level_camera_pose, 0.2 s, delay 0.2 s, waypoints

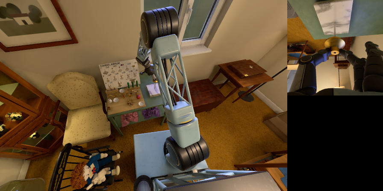R 124 736 752, 49 87 8, -11 -3 99, 19, tips 0 -23 175, 30 99 175, 0 19 177, -30 102 174. Base. Head -7 54. Camera 1740, 0 81 58, 100 0 0
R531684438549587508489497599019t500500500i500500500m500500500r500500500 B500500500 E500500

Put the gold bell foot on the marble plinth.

R531687438549587508489497599005t500519493m500471487r500506496
